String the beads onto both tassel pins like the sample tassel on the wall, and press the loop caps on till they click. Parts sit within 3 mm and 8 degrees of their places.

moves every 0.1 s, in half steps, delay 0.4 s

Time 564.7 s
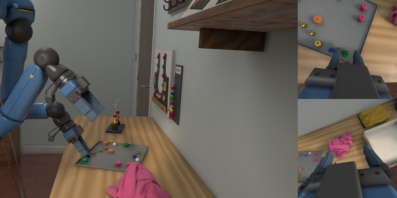C509 R460554473570571497496500400094e369575479 L434622561557582503505500400039e331576599

L498506499
L500502500
hold
hold
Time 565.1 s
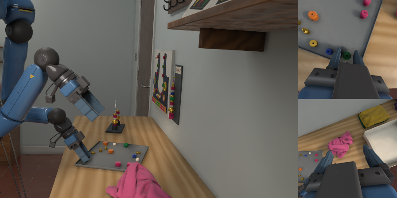C509 R460554473570571497496500400094e369575479 L434627561557582503505500400039e331576599

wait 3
L500478500
L500456503
L502440522
L506434546500498500500
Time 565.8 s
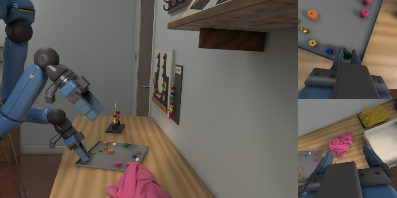C509 R460554473570571497496500400094e369575479 L434627561557582503505500400026e331576599

L511442573500496500500
L513456592500494500500
L514462601500494500500
L515464602503494500500
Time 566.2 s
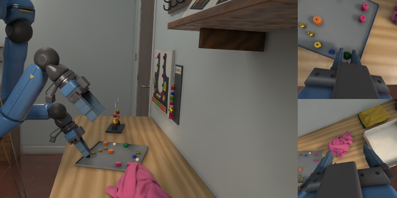C509 R460554473570571497496500400094e369575479 L435615566557582503505500400026e329575598

L517464601503494500500
L517464601502494501500
L515462602500494500500
L515462602500494500500
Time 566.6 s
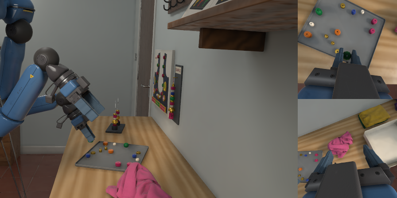C509 R460554473570571497496500400094e369575479 L438607585557582504508499400026e327575591

L517464601502494501500
L517464601503494500500
L514462601501494498500
L514462601500494500500
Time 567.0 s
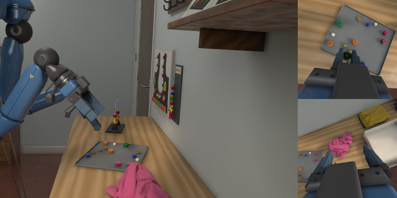C509 R460554473570571497496500400094e369575479 L441599607557582506512499401026e336577586

L515464602
L515464602502494501500
L515462599502494501500
L515462599500494500500
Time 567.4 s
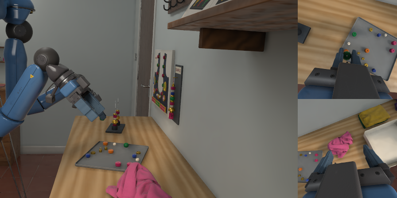C509 R460554473570571497496500400094e369575479 L445590632557582509517500401026e350578590

L514462601500494500500
L515462599500494500500
L514466601
L514472601501496498500
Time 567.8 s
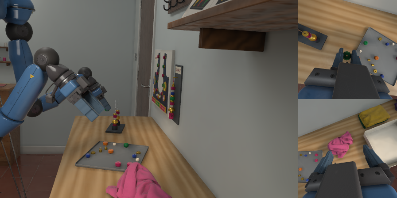C509 R460554473570571497496500400094e369575479 L448583651556582511520500402026e364576603

L515482599
L514490591502496501500
L509496572
L506500546
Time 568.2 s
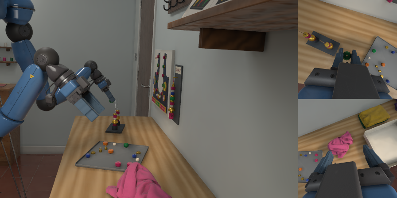C509 R460554473570571497496500400094e369575479 L451574676556582513523499403026e374569618

L504500521501500498500
L501500506
hold
hold
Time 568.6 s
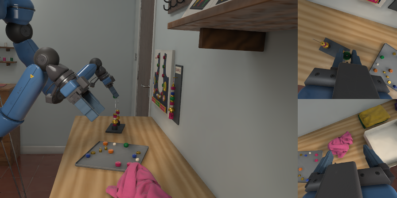C509 R460554473570571497496500400094e369575479 L453574691555583514525500403026e379563628

L498510499
L498522499
L498528499
L498528499
